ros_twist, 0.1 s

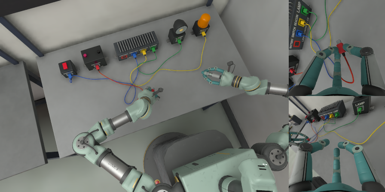R 491 -241 140, 68 59 -44, 1 -60 -80, 20, tips 0 -31 147, 10 6 146, -10 5 146. L 509 80 96, 48 -38 -79, -70 -71 -8, 9, tips 0 26 146, 4 -1 147, -6 -1 147. Base. Camera 245 227 1129, 23 -10 -97, -34 -94 2

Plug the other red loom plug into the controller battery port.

right_twist: {linear: {x: 0.000, y: 0.000, z: 0.000}, angular: {x: 0.00, y: 0.00, z: 0.00}}
right_gripper: {position: 0.020}
right_thumb: {thumb_x: 0.000, thumb_y: 0.000, thumb_z: 0.000}
right_index: {index_x: 0.000, index_y: 0.000, index_z: 0.000}
right_middle: {middle_x: 0.000, middle_y: 0.000, middle_z: 0.000}
left_twist: {linear: {x: 0.151, y: 0.071, z: 0.023}, angular: {x: 0.03, y: 0.00, z: 0.66}}
left_gripper: {position: 0.020}
left_thumb: {thumb_x: 0.000, thumb_y: 0.000, thumb_z: 0.000}
left_index: {index_x: 0.000, index_y: 0.000, index_z: 0.000}
left_middle: {middle_x: 0.000, middle_y: 0.000, middle_z: 0.000}
cmd_vel: {linear: {x: 0.000, y: 0.000}, angular: {z: 0.00}}
